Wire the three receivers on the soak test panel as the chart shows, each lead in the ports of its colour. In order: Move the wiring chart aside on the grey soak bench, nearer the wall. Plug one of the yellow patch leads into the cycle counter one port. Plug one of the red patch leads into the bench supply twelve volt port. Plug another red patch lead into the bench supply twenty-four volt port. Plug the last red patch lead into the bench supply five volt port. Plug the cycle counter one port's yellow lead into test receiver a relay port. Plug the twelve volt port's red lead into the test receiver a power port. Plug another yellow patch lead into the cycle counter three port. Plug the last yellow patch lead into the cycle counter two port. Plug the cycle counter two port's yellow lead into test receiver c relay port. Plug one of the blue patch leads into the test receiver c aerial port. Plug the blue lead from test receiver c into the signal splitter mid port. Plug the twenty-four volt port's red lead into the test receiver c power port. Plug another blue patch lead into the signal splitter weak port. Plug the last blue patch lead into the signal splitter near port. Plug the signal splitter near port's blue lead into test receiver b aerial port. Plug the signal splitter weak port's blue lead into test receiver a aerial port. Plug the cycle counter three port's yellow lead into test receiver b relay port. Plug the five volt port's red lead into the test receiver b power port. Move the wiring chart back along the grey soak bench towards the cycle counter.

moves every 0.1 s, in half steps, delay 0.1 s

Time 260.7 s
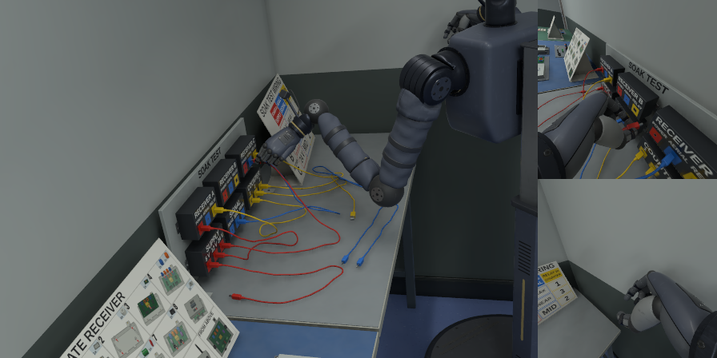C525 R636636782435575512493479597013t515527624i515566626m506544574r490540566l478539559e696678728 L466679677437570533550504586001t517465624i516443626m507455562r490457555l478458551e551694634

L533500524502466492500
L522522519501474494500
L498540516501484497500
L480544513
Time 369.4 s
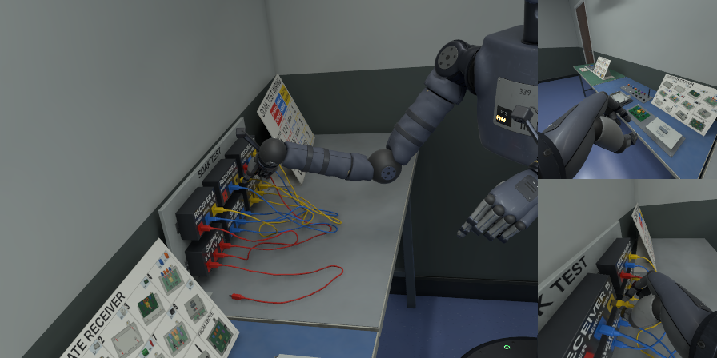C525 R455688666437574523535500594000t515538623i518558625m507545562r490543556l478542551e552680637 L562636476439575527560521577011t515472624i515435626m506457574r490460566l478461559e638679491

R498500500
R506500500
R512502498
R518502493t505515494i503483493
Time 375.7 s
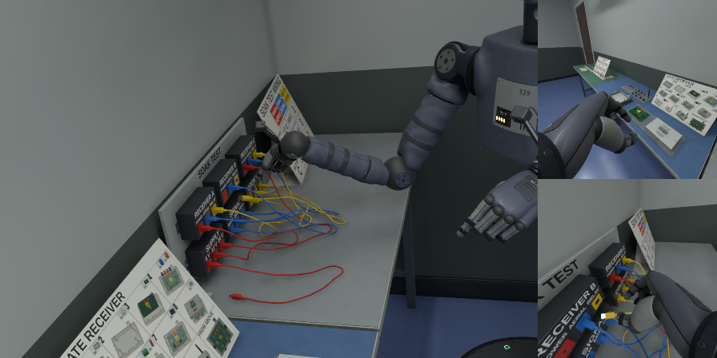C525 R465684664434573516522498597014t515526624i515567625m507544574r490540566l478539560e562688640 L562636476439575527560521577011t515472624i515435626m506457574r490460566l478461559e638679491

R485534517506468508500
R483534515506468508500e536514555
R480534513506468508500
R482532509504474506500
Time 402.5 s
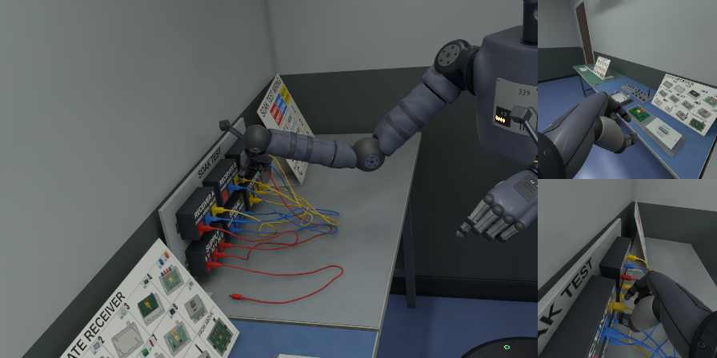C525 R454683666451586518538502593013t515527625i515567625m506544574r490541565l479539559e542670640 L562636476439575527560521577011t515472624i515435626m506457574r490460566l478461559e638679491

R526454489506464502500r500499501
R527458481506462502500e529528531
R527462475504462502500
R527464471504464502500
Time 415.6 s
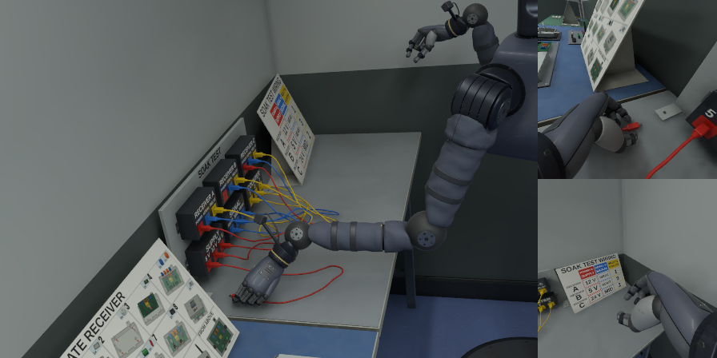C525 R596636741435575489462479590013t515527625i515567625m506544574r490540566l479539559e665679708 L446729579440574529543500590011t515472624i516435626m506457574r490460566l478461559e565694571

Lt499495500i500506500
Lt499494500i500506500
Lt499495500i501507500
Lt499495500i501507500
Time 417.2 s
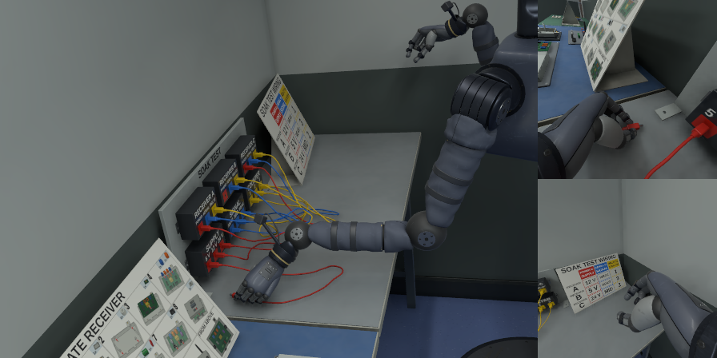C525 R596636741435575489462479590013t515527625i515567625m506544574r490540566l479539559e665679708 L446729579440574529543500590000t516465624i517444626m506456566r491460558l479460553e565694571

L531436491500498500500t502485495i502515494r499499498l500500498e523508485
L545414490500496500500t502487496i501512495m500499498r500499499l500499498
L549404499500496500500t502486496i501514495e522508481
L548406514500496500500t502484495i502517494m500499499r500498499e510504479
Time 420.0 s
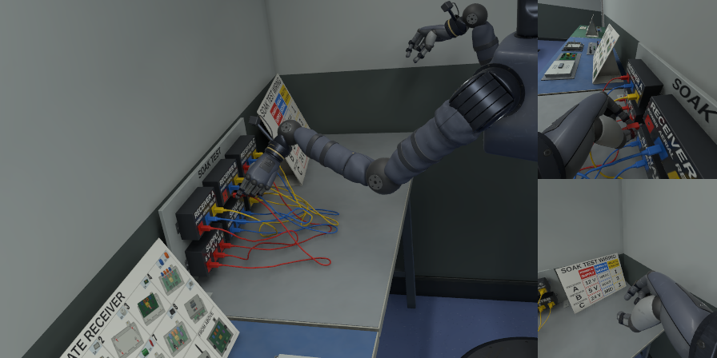C525 R596636741435575489462479590013t515527625i515567625m506544574r490540566l479539559e665679708 L451688642435574517526500597001t516465625i516443626m506455562r490457556l478458550e548672608

hold
L493502504
L485502505
L483502506
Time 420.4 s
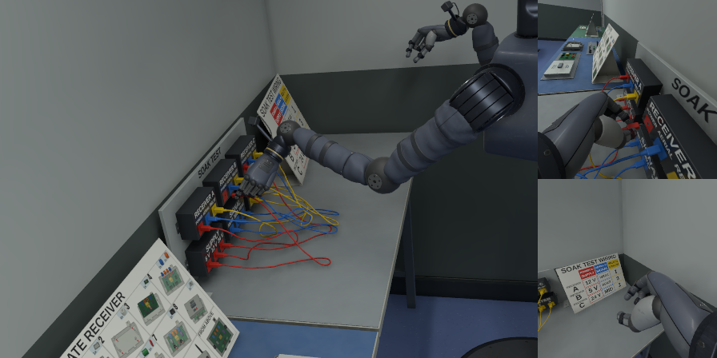C525 R596636741435575489462479590013t515527625i515567625m506544574r490540566l479539559e665679708 L450688643435574517526500597001t516465624i516443626m506455562r490457556l478458550e548672608

L487500505
L492500502
L494500501
L494500501
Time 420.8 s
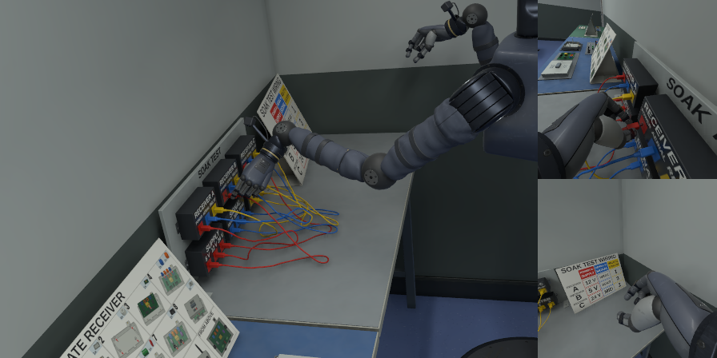C525 R596636741435575489462479590013t515527625i515567625m506544574r490540566l479539559e665679708 L447688643435574517526500597001t516465624i516443626m506455562r490457556l478458550e546669609

L492498502
Lt502487496i503515495
Lt502484495i503518494
Lt503482494i504520492
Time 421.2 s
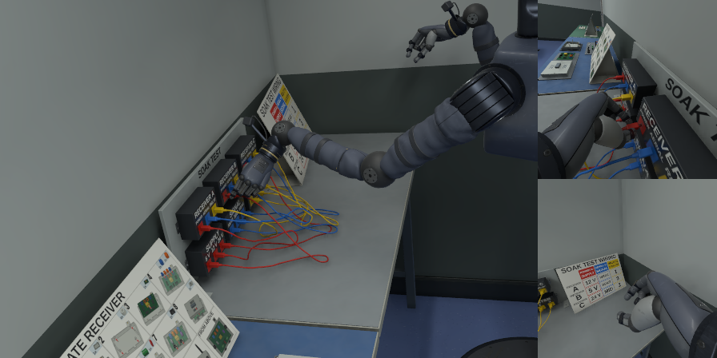C525 R596636741434575489462479590013t515527625i515567625m506544574r490540566l479539559e665679708 L447688644435574517526500597001t516464624i516443626m506455562r490457556l478458550e545668610

Lt503480493i504523491
Lt504478492i502526488
Lt505476490i499528486
L501502504t507479492i504523490
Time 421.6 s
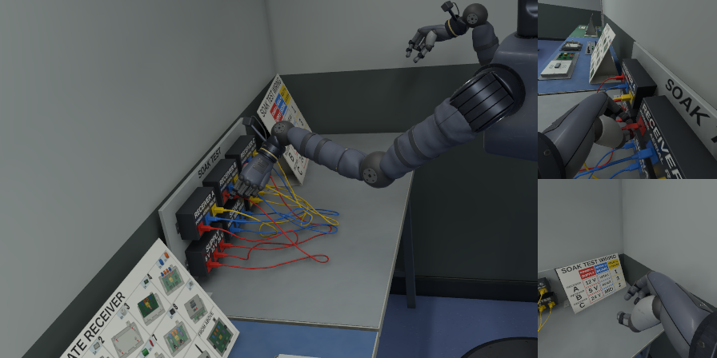C525 R596636741435575489461479590013t515527625i515567625m506544574r490540566l479539559e665679708 L446688644435574517526500597000t514464624i516443626m506455562r490457556l478458550e545668610

L500502500t507476490i505525488
Lt506475490i505526488
hold
hold
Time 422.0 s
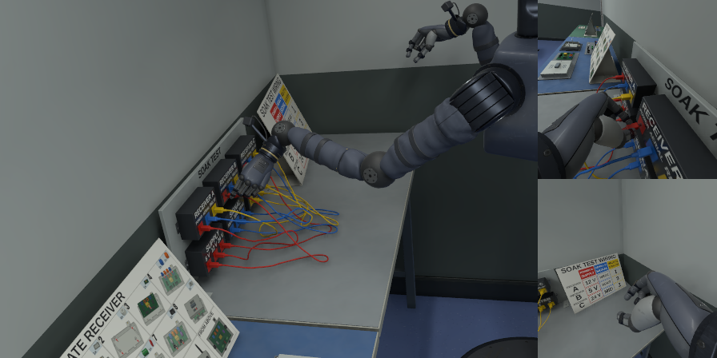C525 R596636741435575489462479590013t515527625i515567625m506544574r490540566l479539559e665679708 L446688644435574518526500597000t516465625i516444626m506455562r490457556l478458550e545668610

L496500501
hold
hold
L496504499
hold
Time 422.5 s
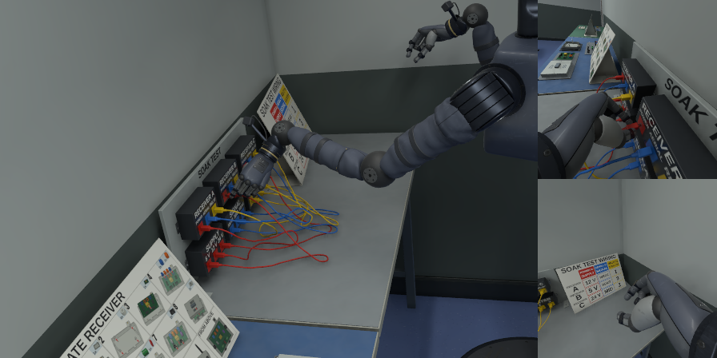C525 R597636741434575489462479590013t515527625i515567625m506544574r490540566l479539559e665679708 L446688644435574518526500597000t516465625i516444626m506455562r490457556l478458550e545668610

L496502501
hold
hold
hold
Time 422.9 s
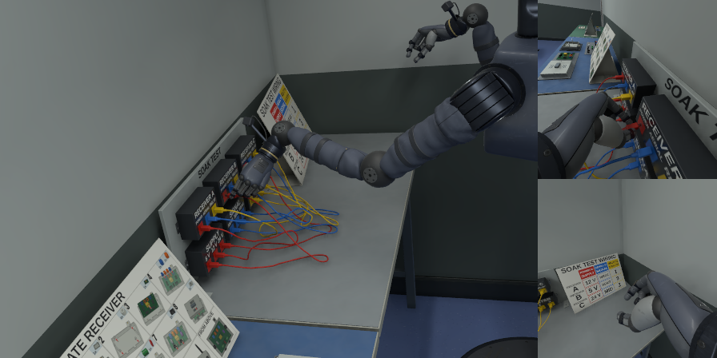C525 R597636741434575489462479590013t515527625i515567625m506544574r490540566l479539559e665679708 L446688644435574518526500597000t515464625i516444626m506455562r490457556l478458550e545668610

L503502497
L511502495
L517502494t505478491i504522490
L519498494t504485495i502515494
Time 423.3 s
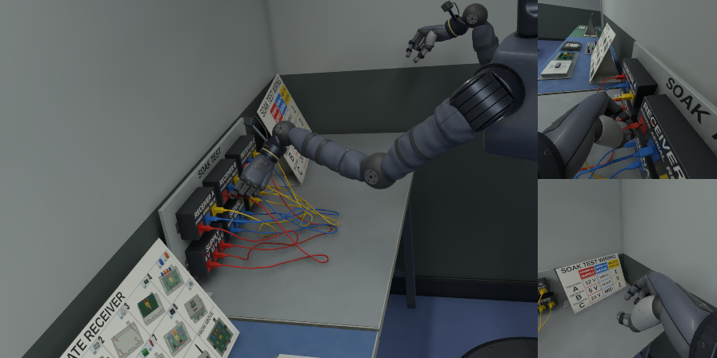C525 R596636741435575489462479590013t515527625i515567625m506544574r490540566l479539559e665679708 L447688643435574518526500597000t516465625i516444626m506455562r490457556l478458550e546669609

L513498495t503488496i502513495
hold
Lt501488496
L500502500
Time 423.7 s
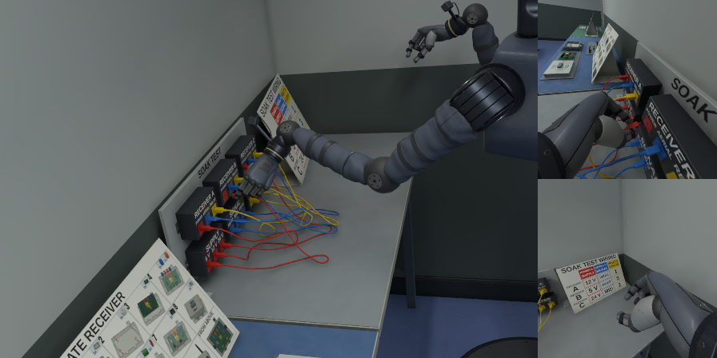C525 R596636741435575489462479590013t515527625i515567625m506544574r490540566l479539559e665679708 L450688643435574518526500597001t518465625i516443626m506455562r490457556l478458550e547672608

hold
hold
hold
L500498500499502496500
L498498500498506492500
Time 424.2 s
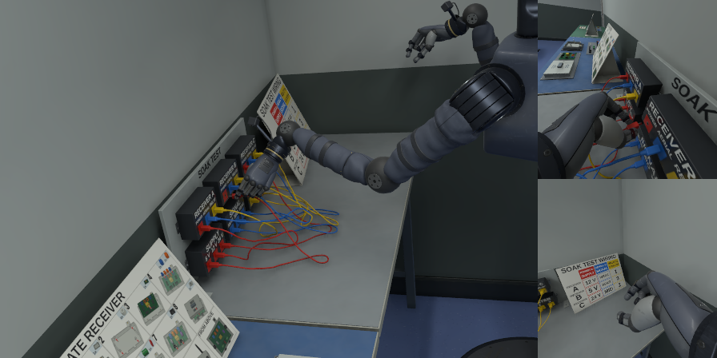C525 R596636741435575489462479590013t515527625i515567625m506544574r490540566l479539559e665679708 L450688643435574517526500597001t518465625i516443626m506455562r490457556l478458550e547672608

L496496499497512488500
L496496499497514486500
L498496498497512488500t500487496e488496490
L498498498498508492500
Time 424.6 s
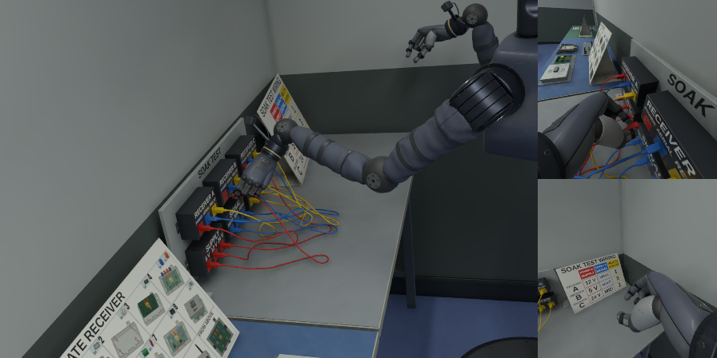C525 R596636741435575489462479590013t515527625i515567625m506544574r490540566l479539559e665679708 L450688643442579520532499595001t518465625i516443626m506455562r490457556l478458550e546671608

hold
L500498502500502498500
hold
hold
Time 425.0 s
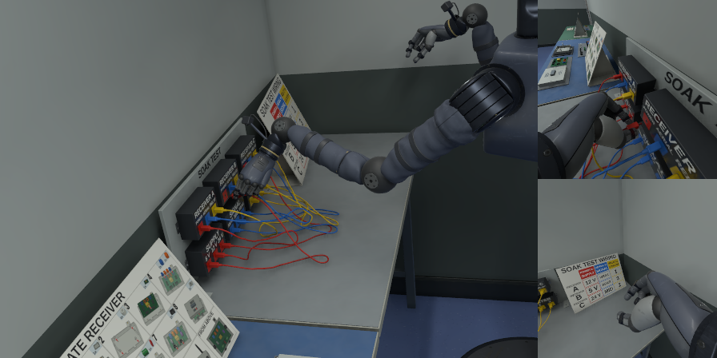C525 R596636741435575489462479590013t515527625i515567625m506544574r490540566l479539559e665679708 L449688643447582522536499593001t517465625i516443626m506455562r490457556l478458550e545671607

hold
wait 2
L494502499
L488502501
L486502501
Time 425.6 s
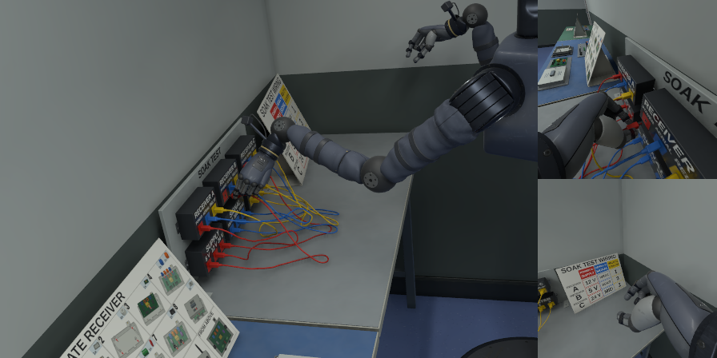C525 R596636741435575489462479590013t515527625i515567625m506544574r490540566l479539559e665679708 L449688643447582522537499593001t517465625i516443626m506455562r490457556l478458550e545670607

L490502502
L492500502
L492498502t499488496
L494498501
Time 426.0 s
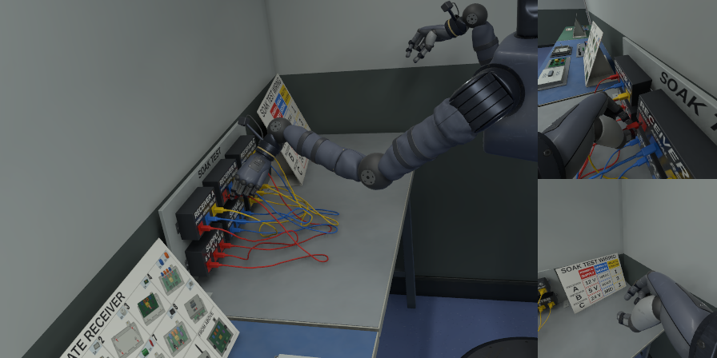C525 R596636741435575489462479590013t515527625i515567625m506544574r490540566l479539559e665679708 L447688643447582522537499593001t517465625i516443626m506455562r490457556l478458550e543668608

L492498502t501486496i503515495
Lt502484495i503517494
Lt504481494i504520492
Lt505480492i504523490
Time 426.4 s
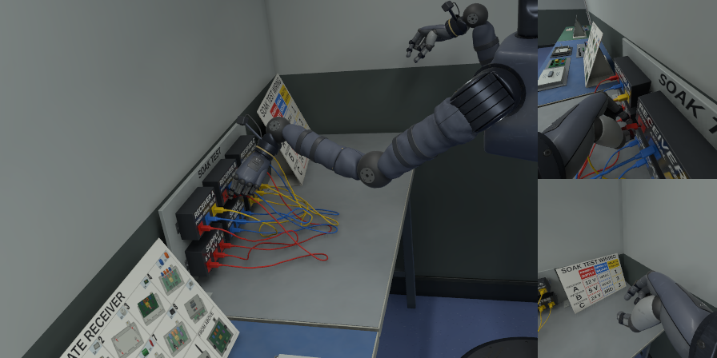C525 R597636741434575489462479590013t515527625i515567625m506544574r490540566l479539559e665679708 L446688643447582522536499593000t514465624i516443626m506455562r490457556l478458550e543667608

Lt506478491i501525488
Lt508482493i496523489
Lt510487496i501514494
Li502513495
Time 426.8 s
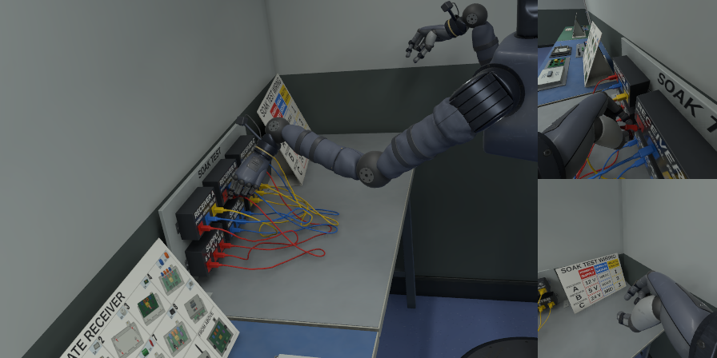C525 R596636741435575489462479590013t515527625i515567625m506544574r490540566l479539559e665679708 L446688644447582522537499593000t512465624i516444626m506455562r490457556l478458550e542667608

Lt509486496
Lt508483494i503516494
Lt506481493i503518493
Lt502483494i503516494
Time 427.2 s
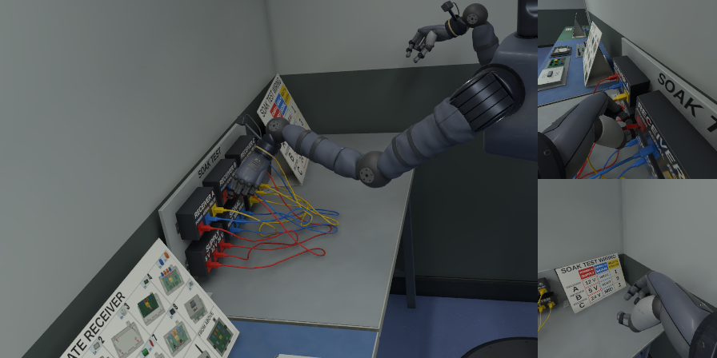C525 R596636741435575489462479590013t515527625i515567625m506544574r490540566l479539559e665679708 L446688644447582522537499593001t519465625i516444626m506455562r490457556l478458550e542667608

Lt501481494i503518493
Lt501479492i504521491
Lt502477491i504523490
Lt503475490i505526488
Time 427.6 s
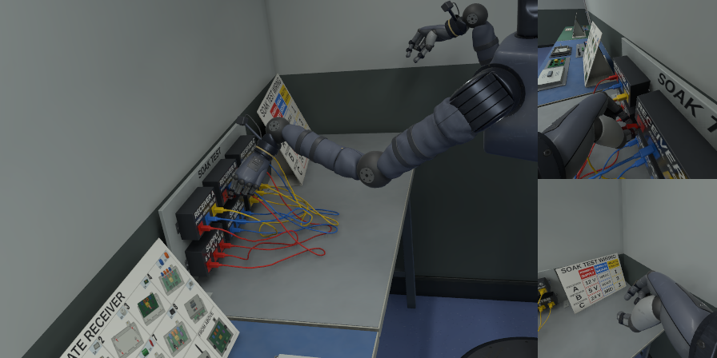C525 R596636741435575489462479590013t515527625i515567625m506544574r490540566l479539559e665679708 L446688644447582522537499593000t518465625i516444626m506455562r490457556l478458550e542667608

L503502497
L511502495t502475490
L519502494t501478492i504523490
L525500492t500485495i503516494
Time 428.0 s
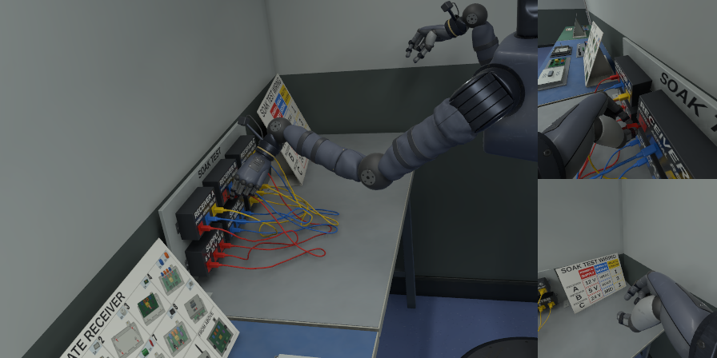C525 R596636741435575489461479590013t515527625i515567625m506544574r490540566l479539559e665679708 L447688643447582522537499593000t519464625i516444626m506455562r490457556l478458550e543668608

L517498494t499489496i502513495
L508500498t499488496
hold
hold
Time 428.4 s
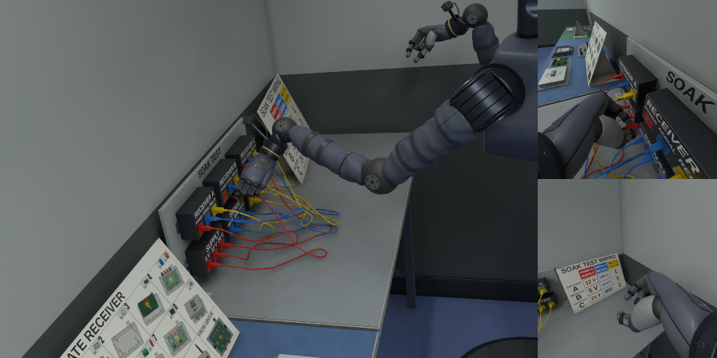C525 R596636741435575489462479590013t515527625i515567625m506544574r490540566l479539559e665679708 L450688642447582522537499593001t518465625i516444626m506455562r490457556l478458550e545671606

hold
hold
L500498500
L500498502
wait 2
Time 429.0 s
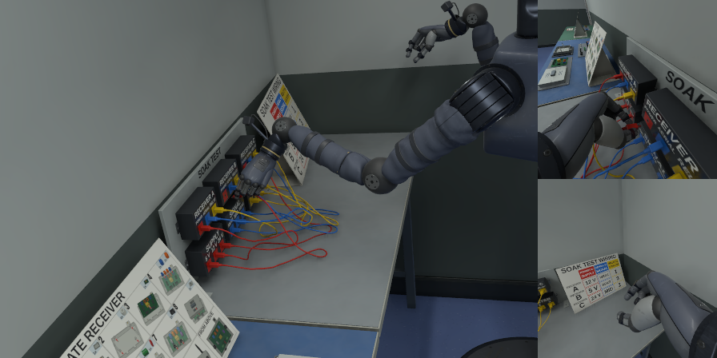C525 R596636741435575489462479590013t515527625i515567625m506544574r490540566l479539559e665679708 L450688642447582522537499593001t518465625i516444626m506455562r490457556l478458550e545671607

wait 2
L502500498
L515496495
L531494483500500502500
L540498450t498487496
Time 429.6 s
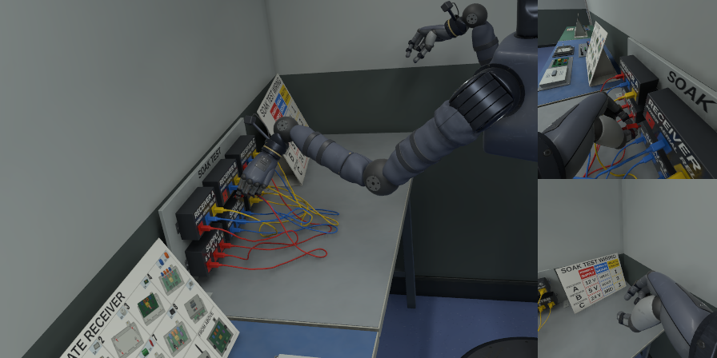C525 R596636741435575489462479590013t515527625i515567625m506544574r490540566l479539559e665679708 L452687642447582522537499593001t518465625i516444626m506455562r490457556l478458550e546672606

L538502415501502504500t498486496i502515495e529560430
L530506397501502504500t499484495i503517494e516554400
L521508393501504504500t501481493i504519492
L517510394501504504500t502479492i504522491
